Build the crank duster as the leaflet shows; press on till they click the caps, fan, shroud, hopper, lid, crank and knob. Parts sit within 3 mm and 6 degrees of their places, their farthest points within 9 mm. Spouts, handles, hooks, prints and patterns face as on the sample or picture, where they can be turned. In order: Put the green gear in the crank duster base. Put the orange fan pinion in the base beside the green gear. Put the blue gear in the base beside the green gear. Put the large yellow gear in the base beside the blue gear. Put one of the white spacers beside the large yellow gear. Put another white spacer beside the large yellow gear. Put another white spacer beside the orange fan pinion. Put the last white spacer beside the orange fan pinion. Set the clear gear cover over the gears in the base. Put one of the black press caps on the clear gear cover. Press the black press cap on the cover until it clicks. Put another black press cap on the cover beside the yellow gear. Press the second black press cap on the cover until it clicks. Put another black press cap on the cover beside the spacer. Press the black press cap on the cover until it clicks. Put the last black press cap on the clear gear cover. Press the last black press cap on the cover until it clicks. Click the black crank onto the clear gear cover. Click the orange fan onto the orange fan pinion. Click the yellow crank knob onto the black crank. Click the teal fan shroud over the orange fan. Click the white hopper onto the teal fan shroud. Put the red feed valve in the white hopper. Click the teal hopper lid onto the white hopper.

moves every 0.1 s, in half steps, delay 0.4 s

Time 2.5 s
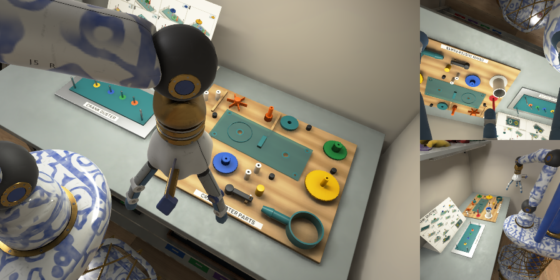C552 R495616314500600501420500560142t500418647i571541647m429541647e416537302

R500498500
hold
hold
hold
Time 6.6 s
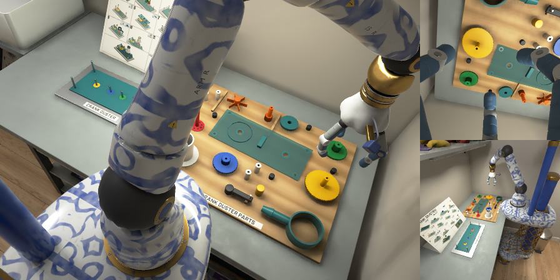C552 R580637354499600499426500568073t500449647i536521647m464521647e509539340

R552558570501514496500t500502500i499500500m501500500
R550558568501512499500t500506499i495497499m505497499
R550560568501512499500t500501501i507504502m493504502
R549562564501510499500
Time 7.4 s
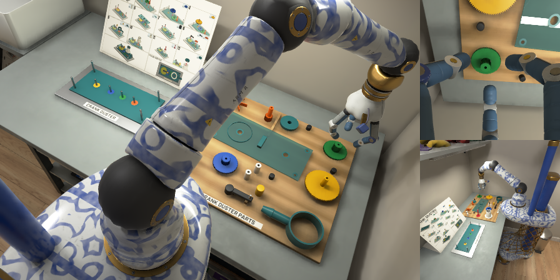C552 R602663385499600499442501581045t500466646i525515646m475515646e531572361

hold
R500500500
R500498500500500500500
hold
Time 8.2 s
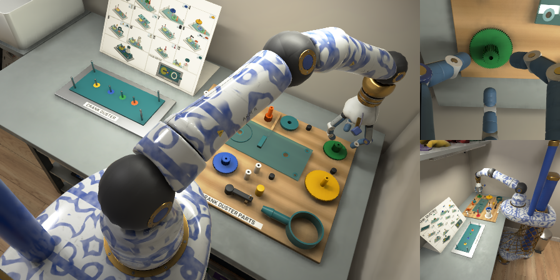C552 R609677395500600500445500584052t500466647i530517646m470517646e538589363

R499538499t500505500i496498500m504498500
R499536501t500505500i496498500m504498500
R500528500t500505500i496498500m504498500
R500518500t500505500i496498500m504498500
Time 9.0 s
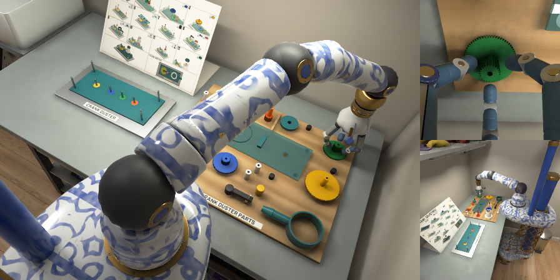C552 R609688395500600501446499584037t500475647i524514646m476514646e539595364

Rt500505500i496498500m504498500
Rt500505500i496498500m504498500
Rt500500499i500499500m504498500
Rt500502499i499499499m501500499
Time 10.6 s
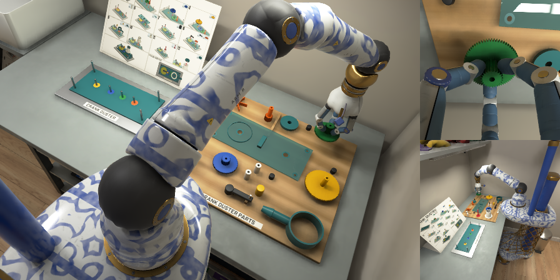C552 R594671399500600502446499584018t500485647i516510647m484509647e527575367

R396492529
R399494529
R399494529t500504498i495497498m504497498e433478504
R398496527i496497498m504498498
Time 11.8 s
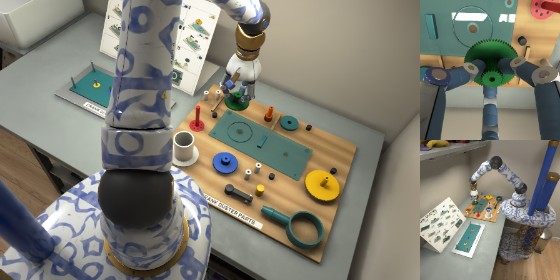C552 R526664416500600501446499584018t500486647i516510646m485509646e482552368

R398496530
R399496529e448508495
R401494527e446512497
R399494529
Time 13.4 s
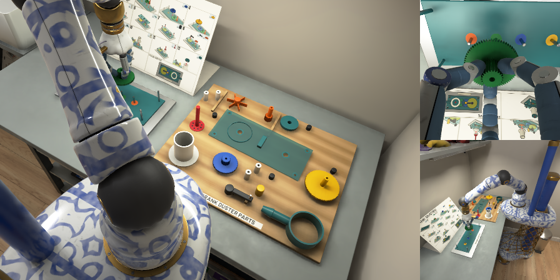C552 R440670439500600500446500584018t500486647i516510646m485509646e439567368

hold
hold
R500504494
R500510489
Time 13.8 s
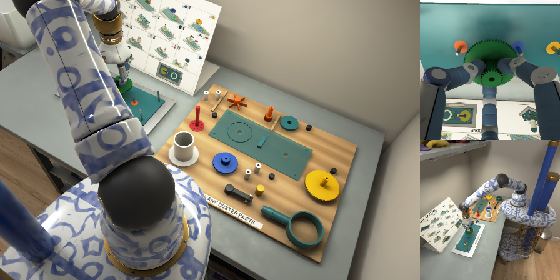C552 R438677440499600500446500584018t500485647i516510647m485508646e439571370

R499512490
R499510496
R500510500
R501508501
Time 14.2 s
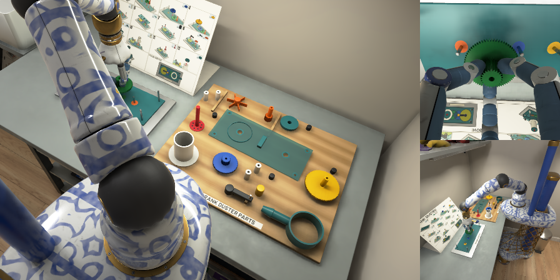C552 R438677439500600501446500584018t500485647i516510647m484509646e438571370

R501504499
hold
R500498500
hold
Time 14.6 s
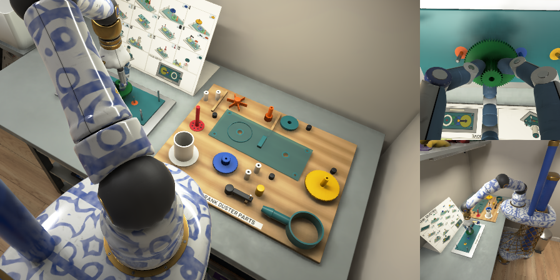C552 R438680438500600501446500584018t500485647i516510647m484509646e438572370

hold
R500500500
R500502500
R500506500
R500508500
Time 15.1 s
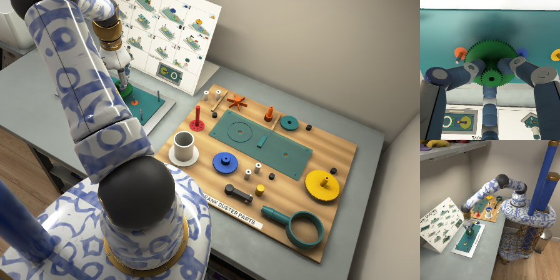C552 R438680438500600501446500584018t500485647i516510647m484509646e438572370

R500510500
R501510499
hold
R500502500
hold
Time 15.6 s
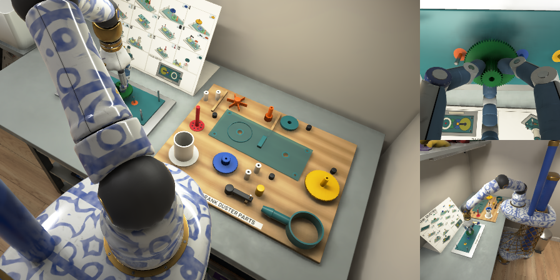C552 R438682438500600501446500584018t500485647i516510647m484509646e438573370

hold
R500514500t500503499i497497499m503498499
R500526500t500501500i499499500m501499500
R500526500t500499500i501500500m499500500
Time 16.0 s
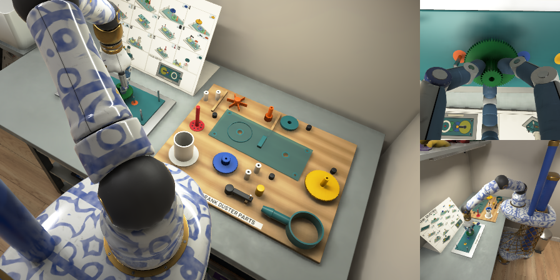C552 R438683438500600501446500584018t500485647i516510647m484509646e438573371

R500516500t500499500i501501500m499501500
R500508500t500498499i502501499m498501499
Rt500498500i502502500m498501500
Rt500493500i505503500m495503500
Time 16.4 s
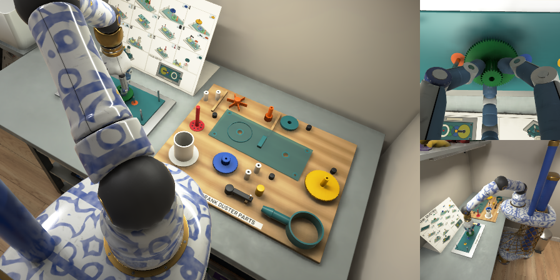C552 R438686438500600501446500584019t500485647i517510647m484509647e438575372

Rt500493500i503502500m496502500
Rt500495499i501500500m498501500
hold
Rt500494500i505502500m495503500
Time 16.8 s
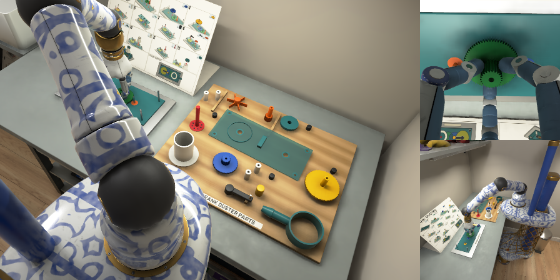C552 R438689438500600501446500584023t500483647i518511647m482510646e437577373

R500496500t500493500i506503500m494504500
hold
R501496499
R501496499
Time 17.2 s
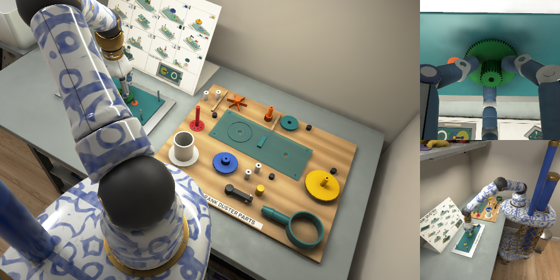C552 R438689438500600501446500584032t500476647i521512647m479512646e437577373

R501490501
R506472500e500486492
R514454497e503472486
R540442492499500501500e517458486
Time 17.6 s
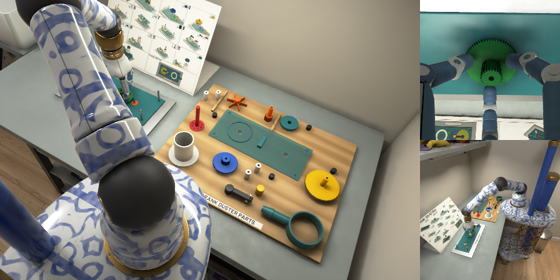C552 R438688438500600501446499584045t500469647i526515647m474515646e438576372

R569440491
R591454487
R601470485
R603484485
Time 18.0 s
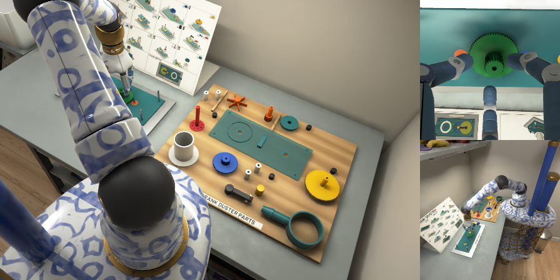C552 R439682438500600501446499584045t500469647i527515647m473515646e438573370

R608492487
R606496485e547490510
R606498485e545494509
R606498485e551496512
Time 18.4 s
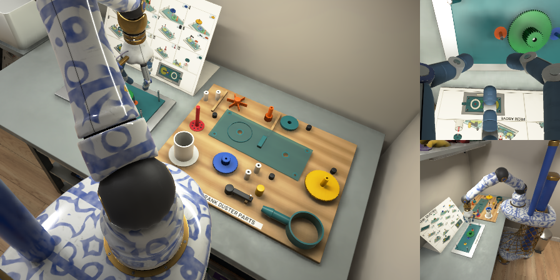C552 R458672435499600501446499584045t500469647i527515647m473515646e447563369

R605498487e554498512
R606498485e555502510
R608500484e558504510
R605498487e558506510
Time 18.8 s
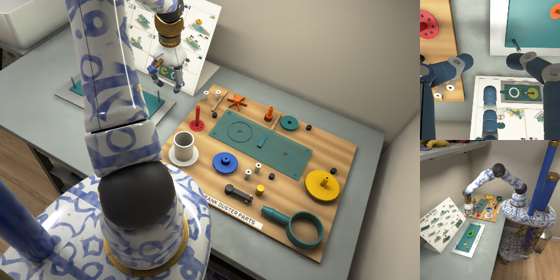C552 R482671433499600501446499584045t500469647i527515647m473515646e459560371

R605498487e558510510
R606500485e559514509
R605498487e561516508
R606498485e562518506
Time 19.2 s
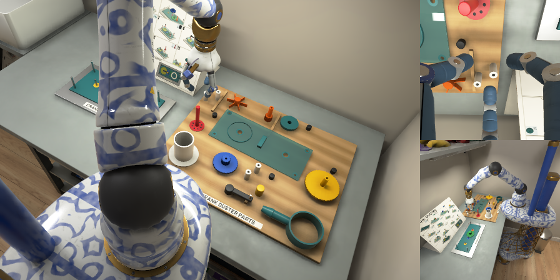C552 R506670430500600501446499584045t500469647i527515647m473515646e471560374

R603498485e562522506
R606500485e565526503
R601504485e564530502
R572516491e548530503
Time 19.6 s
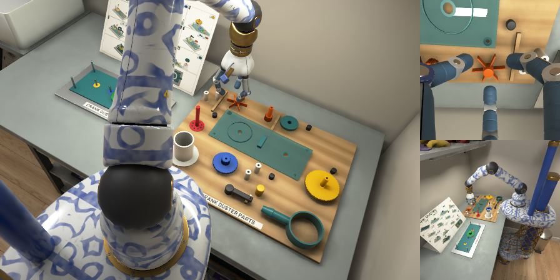C552 R530670427500600500446499584045t500469647i527515647m473515646e485562376

R545524495e532526505
R520516497e514514503
hold
hold
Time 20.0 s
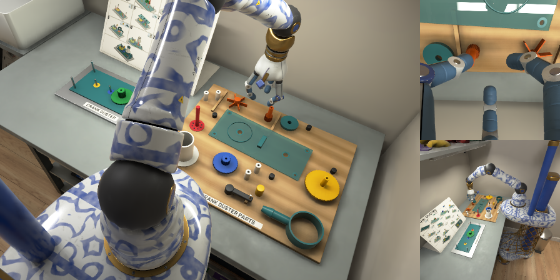C552 R553671424499600500446499584045t500469647i527515647m473515646e499568377

hold
R500514500t500503500i497498500m502499500
R500530500t500505500i495497500m504498500
R500540500t500505500i495497500
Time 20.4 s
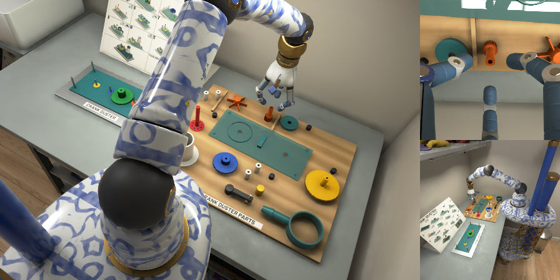C552 R559674424500600501446499584045t500469647i527515647m473515646e504572378

R500542500t500505500i495497500m504498500
R500536500t500505500i495497500m504498500
R500530500t500505500i495497500m504498500
R500520500t500505500i495497500m504497500
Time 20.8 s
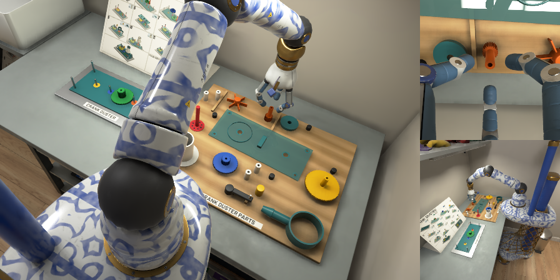C552 R559677424500600501446499584041t500472647i524514647m475515646e504574378

R499512499t500505500i495497499m504497500
Rt500505500i495497499m504497500
Rt500505500i495497500m504498500
Rt500505500i496498500m504498500
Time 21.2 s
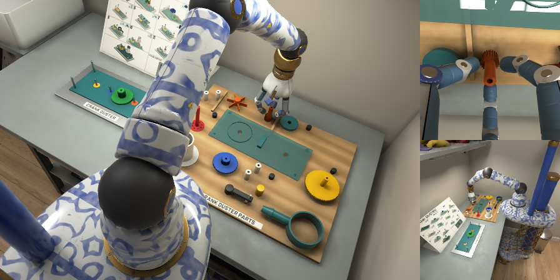C552 R559685424500600501446499584029t500478647i519510647m479512647e506578380

Rt500505500i496498500m504498500
Rt500503500i495497500m504498500
Rt500499500i500499500m504497500
R499498501t500502499i497498498m502499499
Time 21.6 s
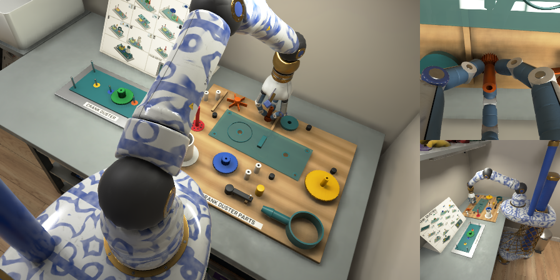C552 R559687424500600501446499584016t500484647i513507647m484509647e506579380

R496484501t500507497i493496496m506497497
R484468501t500507497i494497496m504498497
R458460502t500505498i495497497
R431460506t500504498e443456497
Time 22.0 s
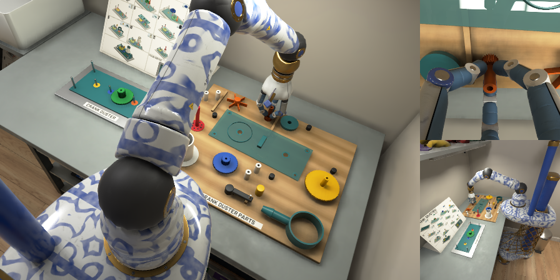C552 R559687424500600501446499584011t500487647i511506648m487507647e506579380

R411470509500498500500e434460498
R401480510e432464494
R398486510500498500500e436470492
R395488510e436472490
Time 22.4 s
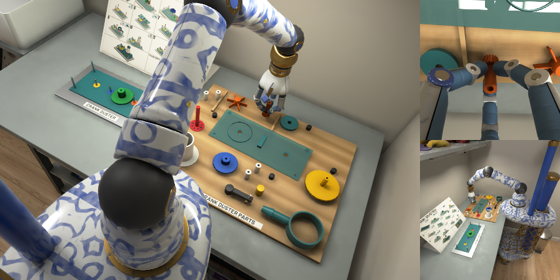C552 R554681424500600501446499584010t500488647i510507647m487507646e502574379

R398488510499496501500e439476490
R400488509e442480490
R400488509499498501500e442482487
R398488510500496500500e441486485
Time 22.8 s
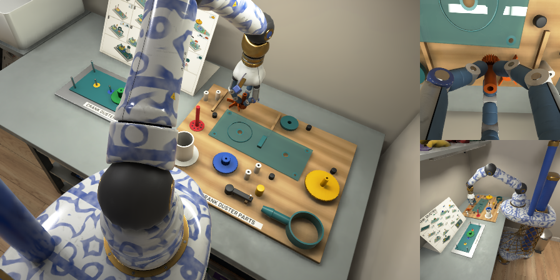C552 R533676426501600502445499583010t500488647i510507647m487507646e487565377

R398490510e444488485
R401490510499498501500e448492484
R401488510499498501500e448494484
R401488510501496501500e449496483
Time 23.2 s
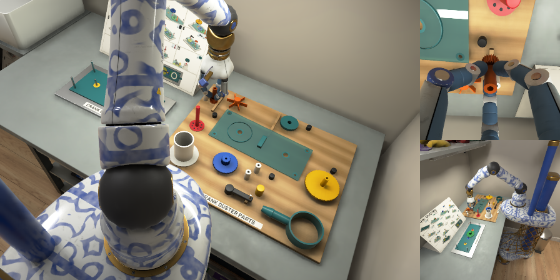C552 R510674428500600501443499582010t500488647i510507647m487507646e474560374

R398488510
R398488510499498501500i496495497m504498498
R397490509499498501500
R401494510500498500500
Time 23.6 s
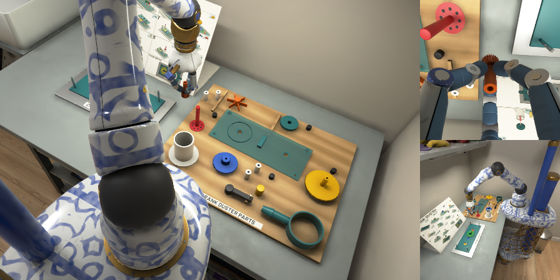C552 R487671430500600501441500581010t500488647i510507647m487507646e461558371

R411504509500498500500
R426518508e463522500
R459534504e476524507
R484538501i495497498m503498499e489522511
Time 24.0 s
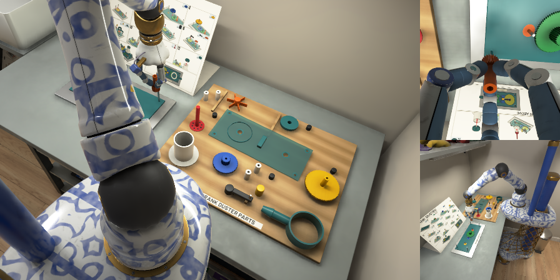C552 R464669432500600501440499580010t500488647i511506647m488507646e450558367

R499524501
hold
R501500499
hold
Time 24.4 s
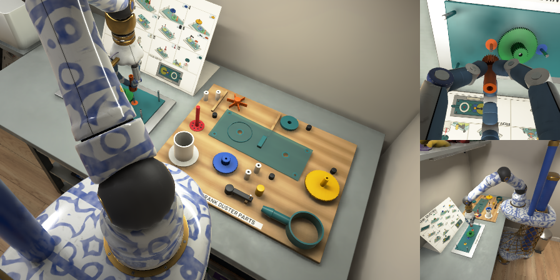C552 R448673433500600500439500579010t500488647i511506647m488507646e443563366

hold
R501506499
R501510496
R500510497
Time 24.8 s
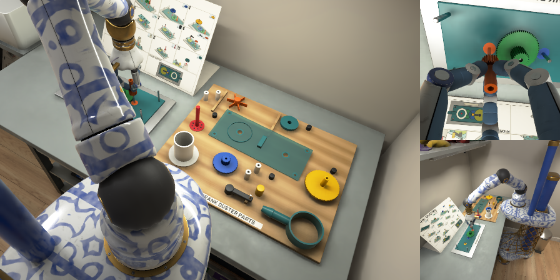C552 R448676433500600501439499579010t500488647i511506647m488508647e442564368

R499510499
R500510500
R500510500
R500510500
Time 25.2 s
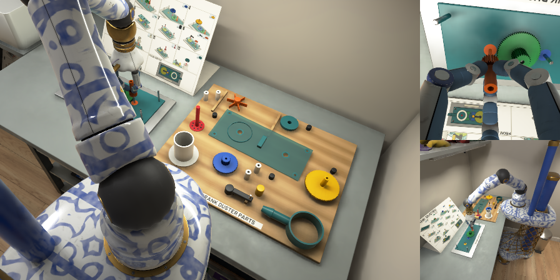C552 R448677433500600501439499579010t500488647i511506647m488508647e442565368

R500510500
hold
hold
Ri494497497m503497498
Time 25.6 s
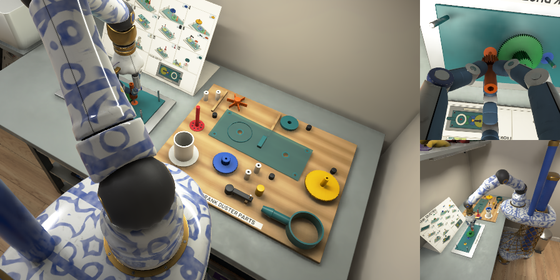C552 R448680432500600500439499579010t500488647i511506647m488508647e442566369

hold
R500502500t500503499i496498498m502498499
R501514499t500501500i499499500m501500500
R501526499t500499500i501500500m500501500
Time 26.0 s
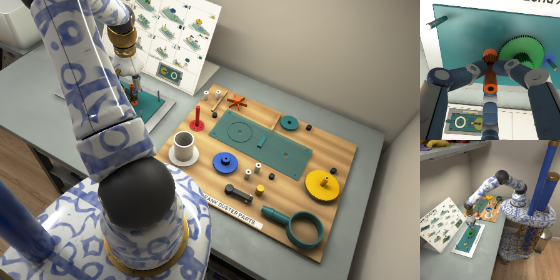C552 R448681432500600501439499579010t500488647i511506647m488508647e442567369

R500524500t500499500i502500500m499501500
R501516501t500498500i502501500m498501500
R500508500t500497500i502501500m498502500
R500502500t500495500i505503500m496502500
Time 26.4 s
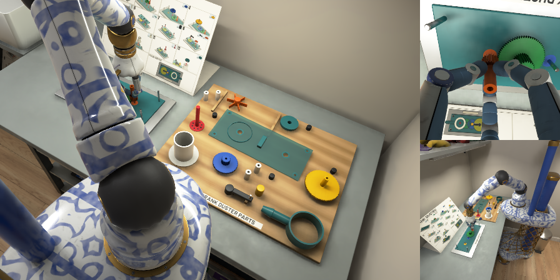C552 R448682432500600501439499579010t500488647i510507647m487507647e442567370

Rm498501500
R501500499
R501496499t500498500
R501474499t500493500i505503500m495503500
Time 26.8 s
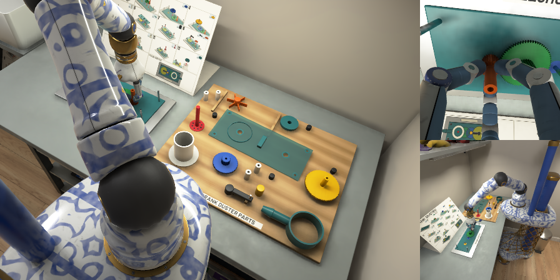C552 R448686432500600501439499579015t500485647i513508647m485509647e442570371

R504452496t500488500i510505500m490506500
R524442482m490506500
R548440464500502500500i507504500m493504500e519444465
R568456447500506500500e526444466
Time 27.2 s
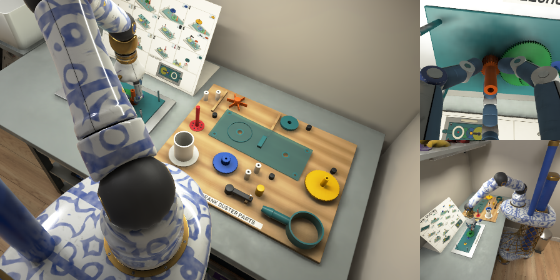C552 R448686432500600501439499579022t500481647i517510647m483510647e442570371

R578474437500508500500e536450471
R585484433499508499500e540456475
R588490433497510500500e541462479
R588492433497510500500e544468482
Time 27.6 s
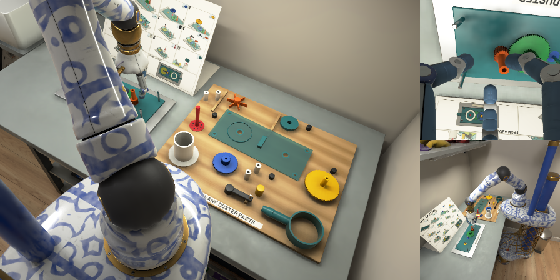C552 R454674428500600501440499580044t500470647i526515647m474515647e445560365

R585494433499510499500e543470481
R585494433499512499500e541474482
R585492433499512499500e545476483
R587492431499510499500e547478482
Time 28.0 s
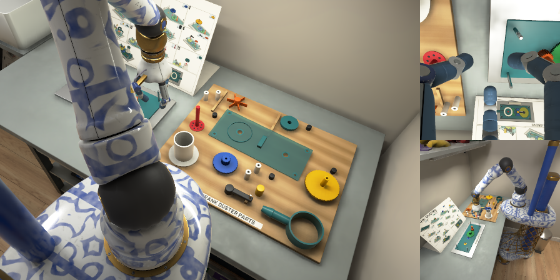C552 R473670414499600502445498584047t500469647i528516647m473516647e454549360

R587494431499510499500e547482485
R585500433497510500500e550488491
R585510436499510501500e551496498
R580528439500508500500e556508512
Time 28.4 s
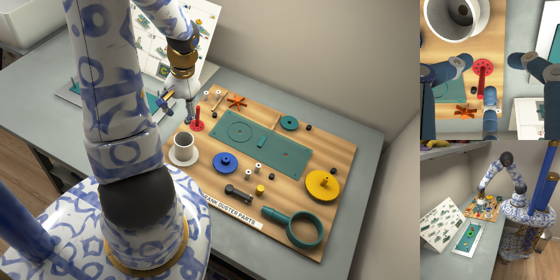C552 R492669400500600502452499588047t500469647i528516647m473516647e465543355

R568542447499506499500
R543548466
R520548483
R506528494
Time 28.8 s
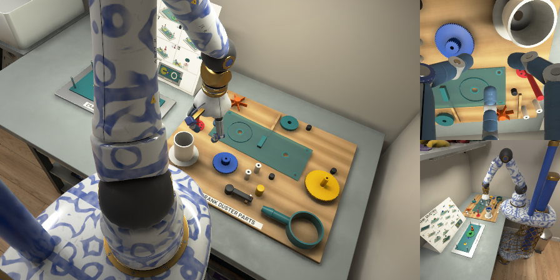C552 R511669385499600501459498591047t500469647i528516647m473516647e477540353

R501508499
hold
hold
hold
